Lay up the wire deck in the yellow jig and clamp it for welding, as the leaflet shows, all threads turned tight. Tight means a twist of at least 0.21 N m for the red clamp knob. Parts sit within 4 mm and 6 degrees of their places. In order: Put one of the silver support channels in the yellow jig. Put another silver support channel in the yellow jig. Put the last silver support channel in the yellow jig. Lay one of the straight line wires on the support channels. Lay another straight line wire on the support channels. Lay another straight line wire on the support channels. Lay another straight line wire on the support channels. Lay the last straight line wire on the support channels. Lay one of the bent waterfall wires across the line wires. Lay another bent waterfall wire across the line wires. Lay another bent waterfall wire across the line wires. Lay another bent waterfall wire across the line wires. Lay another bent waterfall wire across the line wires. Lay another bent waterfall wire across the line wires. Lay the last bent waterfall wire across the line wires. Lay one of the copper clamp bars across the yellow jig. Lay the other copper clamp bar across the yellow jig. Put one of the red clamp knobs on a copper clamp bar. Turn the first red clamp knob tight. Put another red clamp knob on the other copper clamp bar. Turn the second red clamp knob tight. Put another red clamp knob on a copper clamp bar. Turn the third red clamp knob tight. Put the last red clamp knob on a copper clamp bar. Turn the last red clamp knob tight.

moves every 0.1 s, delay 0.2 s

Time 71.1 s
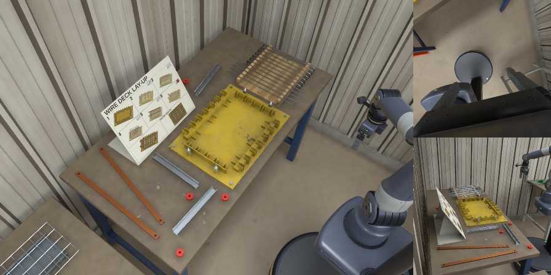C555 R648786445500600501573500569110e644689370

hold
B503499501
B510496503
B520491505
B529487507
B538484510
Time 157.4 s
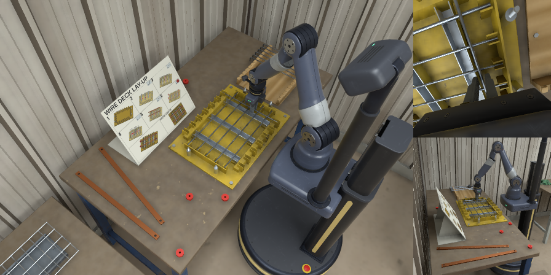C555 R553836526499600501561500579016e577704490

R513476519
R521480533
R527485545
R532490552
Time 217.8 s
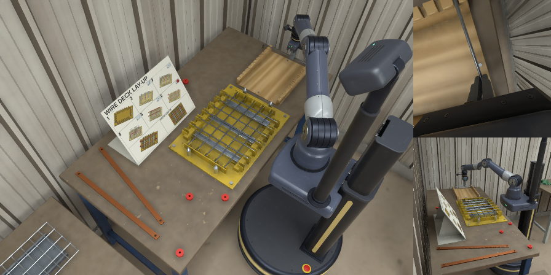C555 R615836617500600502561499579005e610752536

R500494499
R499486498
R495475492
R490470483
R481471470
R472477457
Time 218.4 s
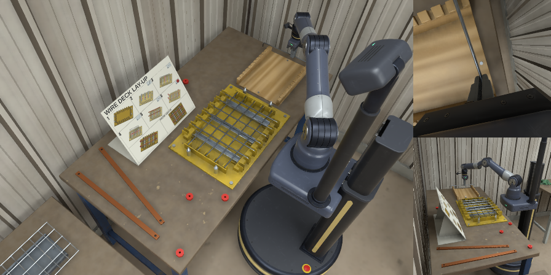C555 R614831615500600501561499579005e609747534

R465484448
R464491445499500500500
R464496445
R463498445
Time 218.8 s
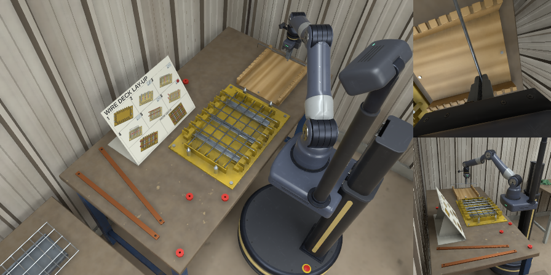C555 R602821599500600502561499579005e603726522

R463499444
R463499444
R464499445
R464500446
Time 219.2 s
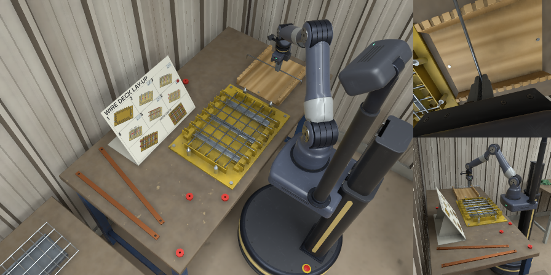C555 R585821575500600501561499579005e596712508

R463500445
R463499445
R464499446
R463499445
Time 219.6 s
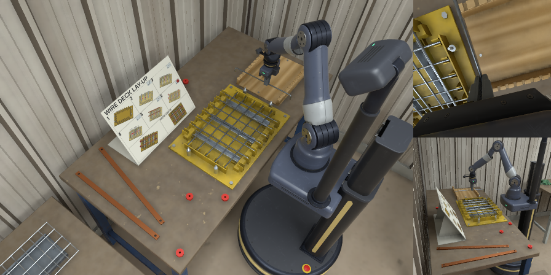C555 R568821551500600501561499579005e589703494

R463499446
R464500447
R464500447
R463499446
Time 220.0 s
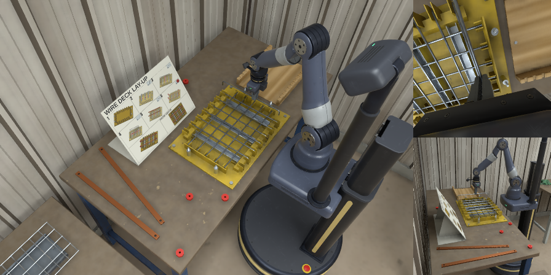C555 R552821527500600501561499579005e583698482

R463499447
R463499447
R463500447
R462500446
